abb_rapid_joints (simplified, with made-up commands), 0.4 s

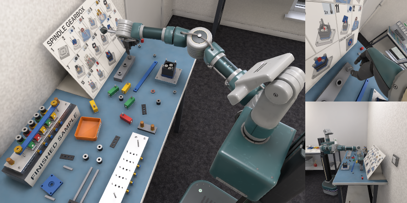R joints 101 21 -111 43 -107 81 -95, 753 -271 84, 0 1 -100, 47 -88 -1, 12, tips 15 28 125, 15 65 125, 6 43 75, -10 40 66, -21 39 60. Torso joints 601. Base. Camera 86 461 915, 35 -50 -79, -81 -58 0
MoveAbsJ [101.3,21.4,-111.3,43.0,-106.8,81.4,-94.5], v10, fine, tool0;
g_MoveTo 11.6;
Set_thumb [15.1,27.6,124.7];
Set_index [15.1,64.9,125.5];
Set_middle [6.2,43.5,74.7];
Set_ring [-9.7,40.1,66.1];
Set_little [-21.5,39.1,59.9];
Set_torso [600.6];
Set_base [0.0,0.0,0.0];

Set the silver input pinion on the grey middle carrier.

MoveAbsJ [99.3,21.7,-111.8,44.0,-107.6,79.7,-92.6], v80, fine, tool0;
g_MoveTo 12.0;
Set_thumb [15.2,27.5,124.8];
Set_index [14.8,65.5,125.5];
Set_middle [6.2,43.9,74.4];
Set_ring [-9.8,40.5,66.1];
Set_little [-21.3,39.2,59.8];
